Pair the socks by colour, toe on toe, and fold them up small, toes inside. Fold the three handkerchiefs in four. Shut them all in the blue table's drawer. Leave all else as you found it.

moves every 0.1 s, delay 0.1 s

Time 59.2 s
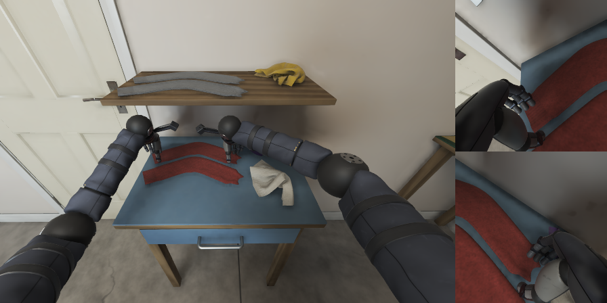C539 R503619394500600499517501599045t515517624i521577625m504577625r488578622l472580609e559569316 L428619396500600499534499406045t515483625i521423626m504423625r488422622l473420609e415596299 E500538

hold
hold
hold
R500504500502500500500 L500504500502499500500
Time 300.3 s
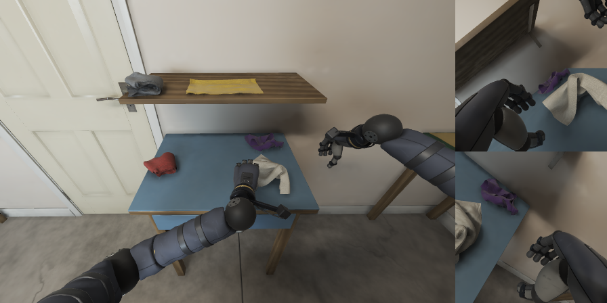C539 R590604371500600505499495600045t515517624i521577626m504577625r487577622l472579609e629571274 L525616358511578562485563424045t515483624i521423625m504423625r487422622l472421609e442620287 E500538

L528508508506497498500
L529509508506497498500e527497502
L528509507506497499500e523489510
L520508506e515488511
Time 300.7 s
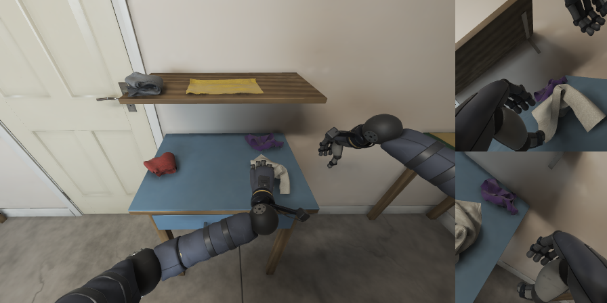C539 R590603371500600505499495600045t515517624i521577626m504577625r487577622l472579609e629571274 L538620362509572569490570429045t515483624i521423625m504423625r487422622l472421609e454618289 E500538

L511507504e508491508
L507507503e504493506
L506507503e504494505
L507508503e505494505
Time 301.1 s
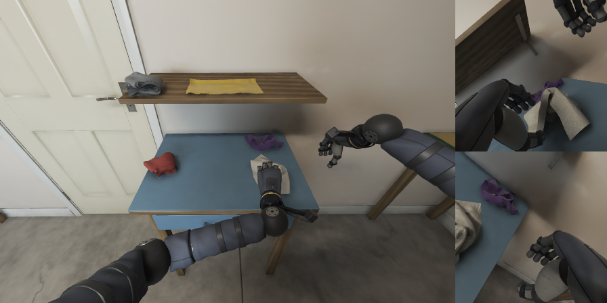C539 R590603371500600505499495600045t515517624i521577626m504577625r487577622l472579609e629571274 L542623364509571570491571430045t515483624i521423625m504423625r487422622l472421609e457615292 E500538

L507507503e505494504
L504504501e503497502
L501501500e501499501
hold
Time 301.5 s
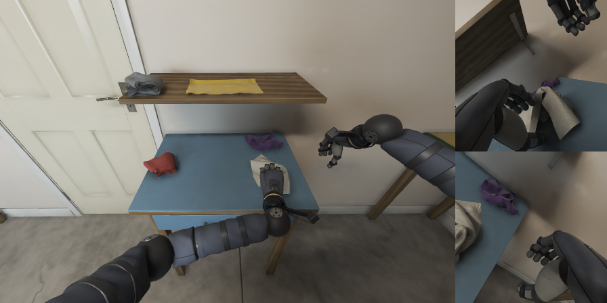C539 R590603371500600505499495600045t515517624i521577626m504577625r487577622l472579609e629571274 L544625364509571570491570430045t515483624i521423625m504423625r487422622l472421609e458613293 E500538

hold
L500500504e500496503
L501500508e501492507
L501500509e501491508
L500500509e501491508
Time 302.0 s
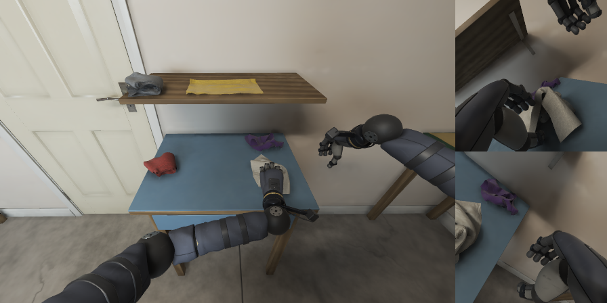C539 R590603371500600505499495600045t515517624i521577626m504577625r487577622l472579609e629571274 L544625367509571570490570430045t515483624i521423625m504423625r487422622l472421609e458610295 E500538

L500499510e501491508
L501500510e502491507
L501500509e502491507
L500499508e501490507
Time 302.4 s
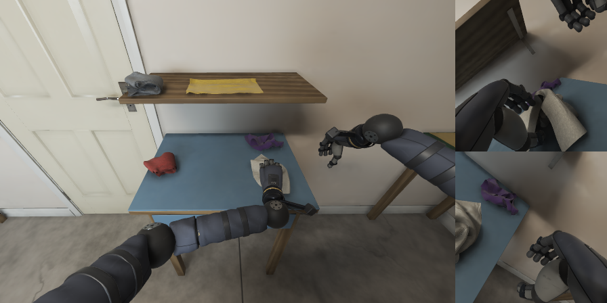C539 R590603371500600505499495600045t515517624i521577626m504577625r487577622l472579609e629571274 L544625371509571570491570430045t515483624i521423625m504423625r487422622l472421609e459606298 E500538

L497499505e497492506
L493500501e493494505
L492501499e491495505
L492499499e491496505
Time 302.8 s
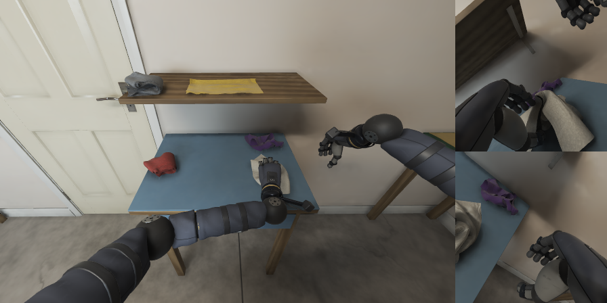C539 R590603371500600505499495600045t515517624i521577626m504577625r487577622l472579609e629571274 L542625373509571570491570430045t515483624i521423625m504423625r487422622l472421609e457604301 E500538

L492499499e492498503
L492500499e492500501
L492500498e492501500
L492500499e492501500
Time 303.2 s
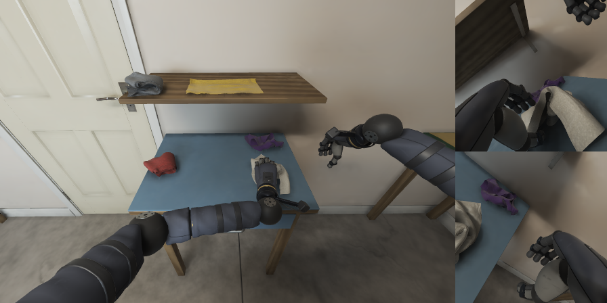C539 R590603371500600505499495600045t515517624i521577626m504577625r487577622l472579609e629571274 L539625372509571570491570430045t515483624i521423625m504423625r487422622l472421609e453603302 E500538

L492500499e492501500
L493500499e493501500
L495500499e496500501
hold
